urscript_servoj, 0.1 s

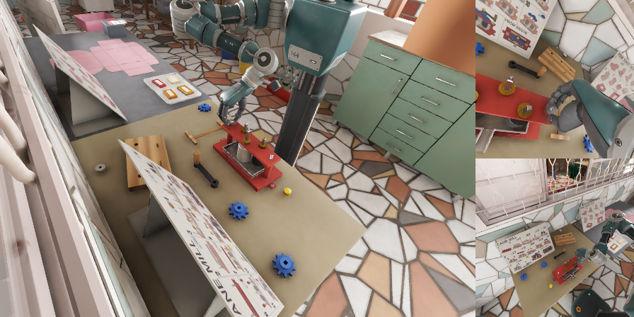R joints 86 31 -103 134 47 -105 127, 405 -46 119, 1 0 -100, 91 -41 1, 17, tips 10 30 123, 24 65 125, 6 60 124, -10 43 56, -22 42 51. Torso joints 710. Base. Camera 913 373 592, -58 -41 -71, -67 74 11
servoj([1.4965, 0.5413, -1.7959, 2.3408, 0.8243, -1.8401, 2.2117])
rq_move(209)
set_thumb([0.010, 0.030, 0.123])
set_index([0.024, 0.065, 0.125])
set_middle([0.006, 0.060, 0.124])
set_ring([-0.010, 0.043, 0.056])
set_little([-0.022, 0.042, 0.051])
set_torso([0.710])
set_base([0.000, 0.000, 0.0000])

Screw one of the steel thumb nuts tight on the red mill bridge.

servoj([1.5014, 0.5461, -1.7937, 2.3402, 0.8236, -1.8149, 2.1784])
rq_move(245)
set_thumb([0.013, 0.033, 0.123])
set_index([0.024, 0.063, 0.125])
set_middle([0.006, 0.059, 0.124])
set_ring([-0.010, 0.042, 0.056])
set_little([-0.021, 0.041, 0.051])
set_base([0.000, 0.000, -0.0001])
